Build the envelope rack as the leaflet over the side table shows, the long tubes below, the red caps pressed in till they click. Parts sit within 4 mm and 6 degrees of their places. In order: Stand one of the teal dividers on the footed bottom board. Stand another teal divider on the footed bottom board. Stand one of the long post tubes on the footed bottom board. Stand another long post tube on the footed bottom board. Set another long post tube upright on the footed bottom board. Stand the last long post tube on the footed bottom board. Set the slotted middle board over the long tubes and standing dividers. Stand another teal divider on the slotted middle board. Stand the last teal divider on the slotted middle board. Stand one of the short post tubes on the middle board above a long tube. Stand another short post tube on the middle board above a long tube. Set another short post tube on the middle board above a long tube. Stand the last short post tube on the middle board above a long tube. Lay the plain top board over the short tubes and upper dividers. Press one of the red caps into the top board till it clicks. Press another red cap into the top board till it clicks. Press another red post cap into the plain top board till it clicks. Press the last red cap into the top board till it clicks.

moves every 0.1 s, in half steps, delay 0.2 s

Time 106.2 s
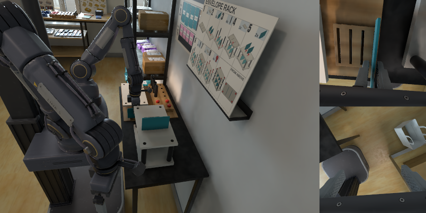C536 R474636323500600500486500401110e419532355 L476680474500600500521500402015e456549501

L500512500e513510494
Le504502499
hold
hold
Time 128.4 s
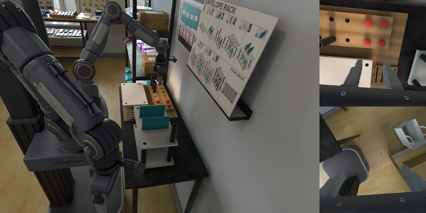C536 R474636323500600500486500401110e419532355 L510645516500600500520500402040e440549520

L484528606e494528540
L484532593
L485534578
L492532547
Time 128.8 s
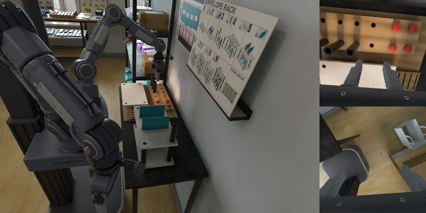C536 R474636323500600500486500401110e419532355 L507651538500600500520500402040e439555528

L497530524
L498518507
hold
hold
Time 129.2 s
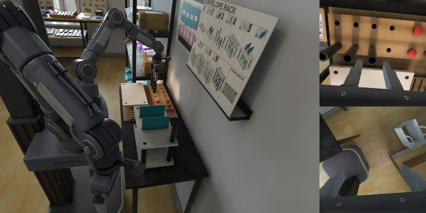C536 R474636323500600500486500401110e419532355 L506658548500600500520500402040e441559531

hold
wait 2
L499498498
L501498497
hold
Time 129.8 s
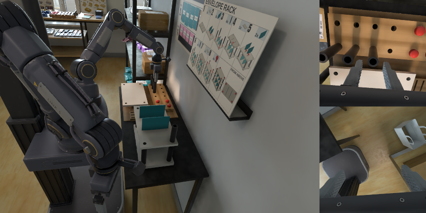C536 R474636323500600500486500401110e419532355 L505658548500600500521500402040e441559531

hold
hold
L497514499
L496530499
L496548499
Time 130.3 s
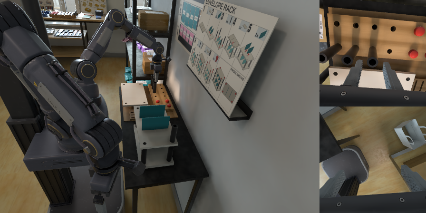C536 R474636323500600500486500401110e419532355 L506658547500600500520500402040e441559531

L497556499
L497560499
L498554501
L498542501
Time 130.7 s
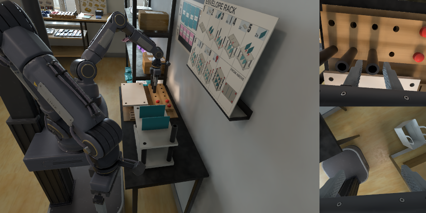C536 R474636323500600500486500401110e419532355 L506668547500600500520500402040e444563532

L499528498
L497512499
hold
hold
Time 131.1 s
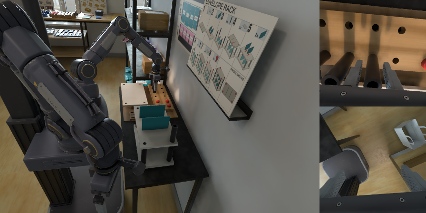C536 R474636323500600500486500401110e419532355 L506678547500600500520500402040e447568534

hold
L500498500500500500460
hold
hold
hold
